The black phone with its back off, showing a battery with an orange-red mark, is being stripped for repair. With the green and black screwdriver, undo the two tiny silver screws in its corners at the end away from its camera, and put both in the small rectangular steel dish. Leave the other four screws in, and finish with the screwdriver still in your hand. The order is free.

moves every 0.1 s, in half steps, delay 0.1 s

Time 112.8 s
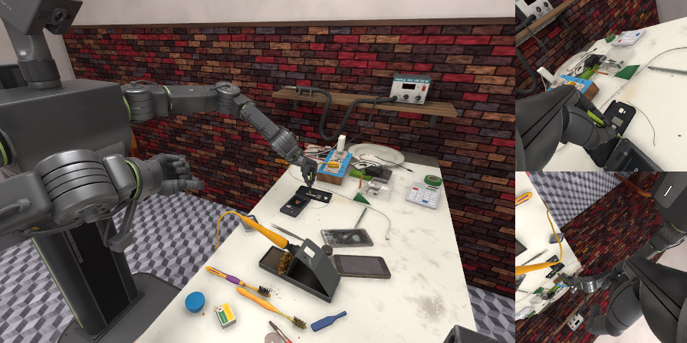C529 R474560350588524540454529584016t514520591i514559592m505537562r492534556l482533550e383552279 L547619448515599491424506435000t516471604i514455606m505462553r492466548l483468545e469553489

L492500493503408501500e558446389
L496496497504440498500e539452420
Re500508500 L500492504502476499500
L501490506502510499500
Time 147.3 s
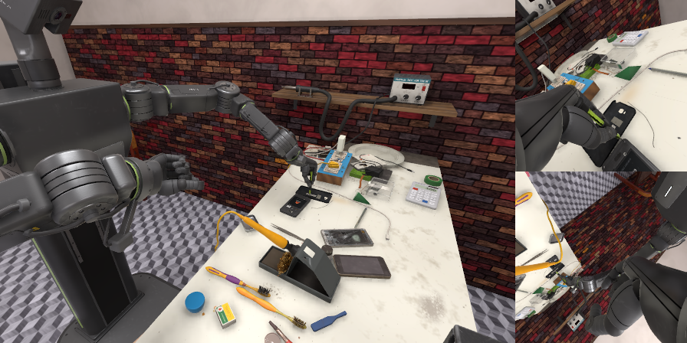C529 R474560350588524540454529584016t514520591i514559592m505537562r492534556l482533550e383553279 L547619448517598490425506434000t517471604i514455606m505462553r492466548l483468545e469552490

L494500494503410501500e553460396
L496496497503444501500e538460423
L498492501504480498500
L499490503502512499500
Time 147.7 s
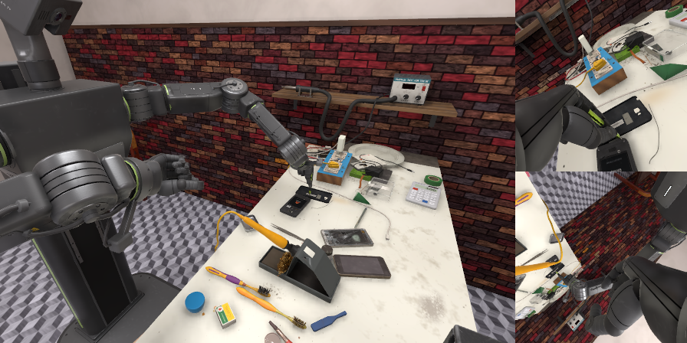C529 R474560350588524540454529584016t514520591i514559592m505537562r492534556l482533550e383553279 L546619448519598499463506407000t517471604i514454606m505462553r492466548l483468545e478548475

L500488504502548499500
L501490506500586500500
L503494505500618500500
L503496505500636500500
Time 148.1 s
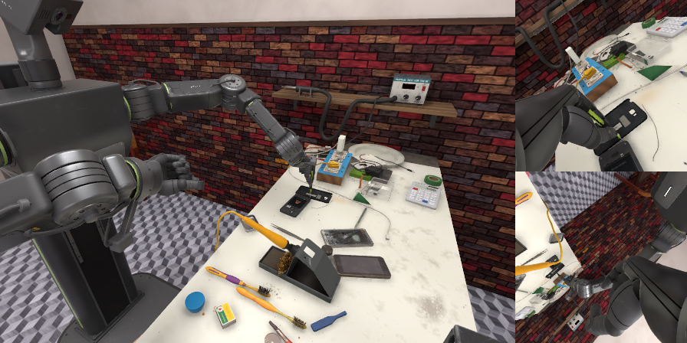C529 R474560350588524540454529584016t514520591i514559592m505537562r492534556l482533550e382553279 L547618448519598495445507417000t517471604i514454606m505462553r492466548l483468545e476545479

L504496503502638499500
L503496501502628499500
L503498501499616498500
L503496501499602498500
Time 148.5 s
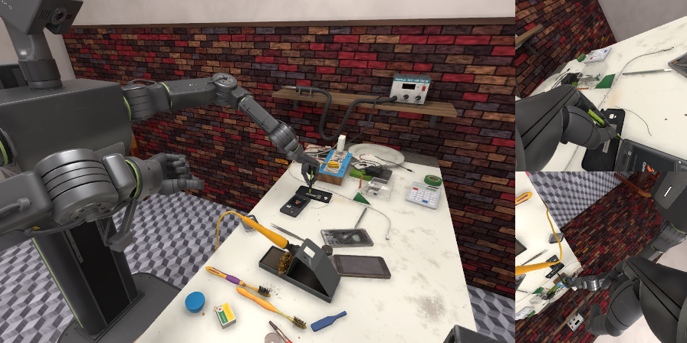C529 R474560350588524540454529584016t514520591i514559592m505537562r492534556l482533550e383553279 L547618448508599485401505485000t517471604i514454606m505462553r492466548l483468545e467546493

L505494502498590496500
Re504500503 L507492501497582495500e503524496
L508492498498580496500e509542486
L505494497499592498500e524558469
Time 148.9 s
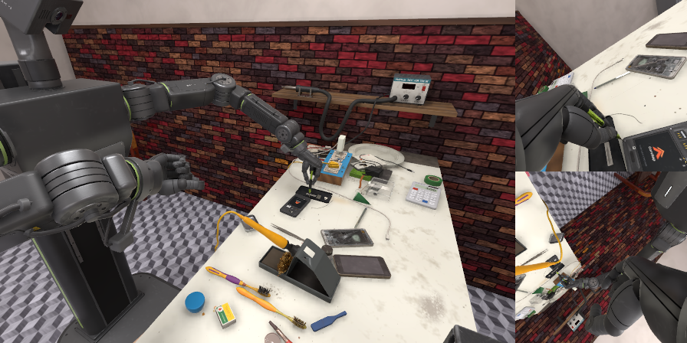C529 R474560350588524540454529584016t514520591i514559592m505537562r492534556l482533550e383553279 L548618448499599483407505535000t517471604i514454606m505462553r492466548l483468545e465547495

L503496494497608499500
L502496492496604497500
L500496491494586497500
L496500493496554497500
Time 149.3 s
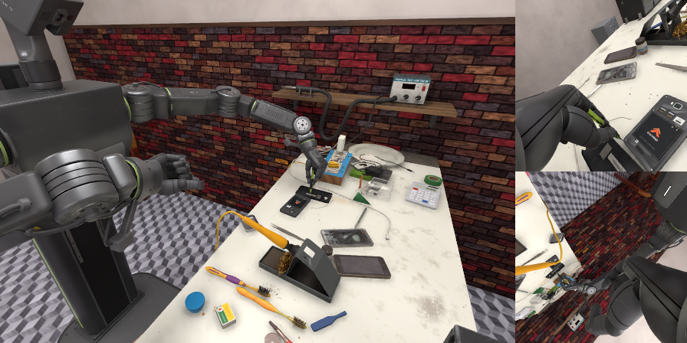C529 R474560350588524540454529584016t514520591i514559592m505537562r492534556l482533550e383553279 L549618448490598486439506579000t517471604i514454606m505462553r492466548l483468545e470556488

L495502496
L495504498
L497504499
L497504499
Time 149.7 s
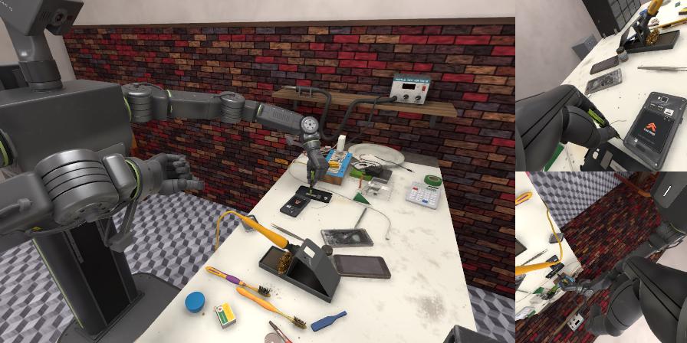C529 R474560350588524540454529584016t514520591i514559592m505537562r492534556l482533550e383553279 L549619447488598486454507588000t517471604i514454606m505462553r492466548l483468545e474559480

L497502499
hold
hold
hold
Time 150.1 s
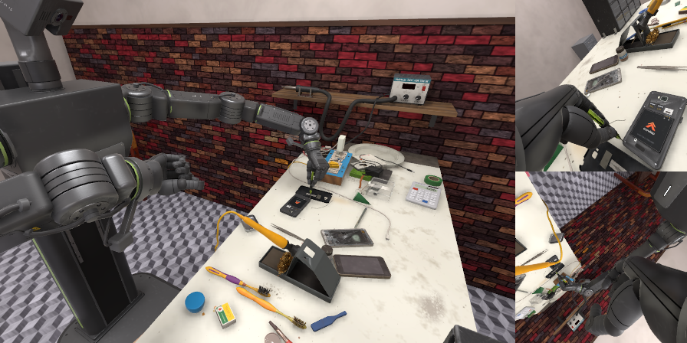C529 R474560350588524540454529584016t514520591i514559592m505537562r492534556l482533550e383553279 L549619447488598486454507588000t517471604i514455606m505462553r492466548l483468545e474559480

hold
hold
L497496499
L497492499
L497490499
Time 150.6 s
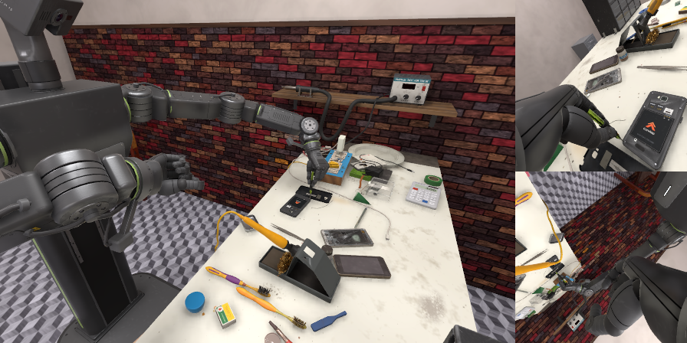C529 R474560350588524540454529584016t514520591i514559592m505537562r492534556l482533550e383553279 L549619447488598486454507588000t517471604i514455606m505462553r492466548l483468545e474559480

hold
hold
hold
hold
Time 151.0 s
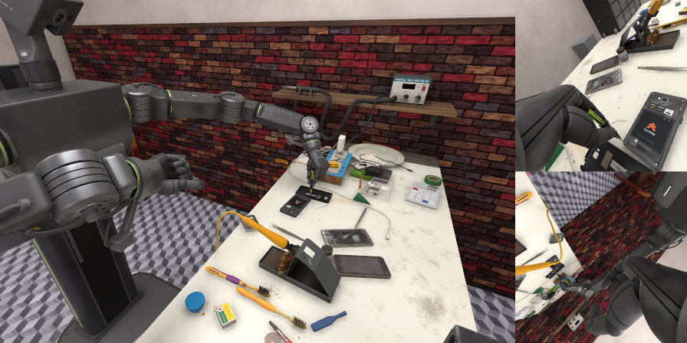C529 R474560350588524540454529584016t514520591i514559592m505537562r492534556l482533550e383553279 L549618447488598486453507588000t517471604i514454606m505462553r492466548l483468545e474559480

L497498499
L497500499498500501500
L496504500
L496506500
hold
L497502499
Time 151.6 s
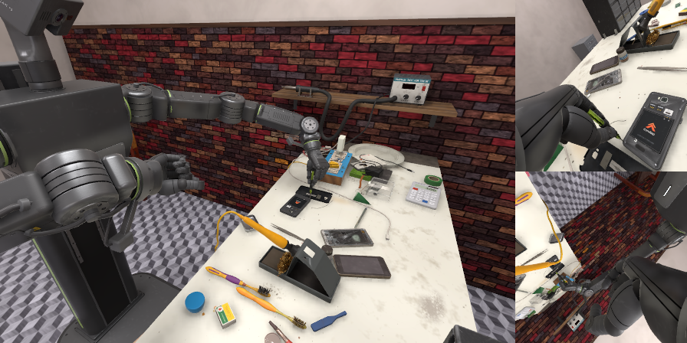C529 R474560350588524540454529584016t514520591i514559592m505537562r492534556l482533550e383553279 L549619448488598486453507588000t517471604i514454606m505462553r492466548l483468545e474559480

hold
hold
hold
hold
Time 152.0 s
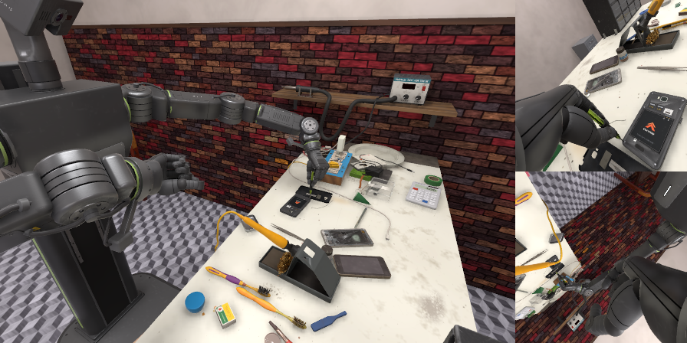C529 R474560350588524540454529584016t514520591i514559592m505537562r492534556l482533550e383553279 L549619448488598486453507588000t517471604i514455606m505462553r492466548l483468545e474560480

hold
L496500500501476502500
L495500503501450502500
L494500506501420502500e453466585
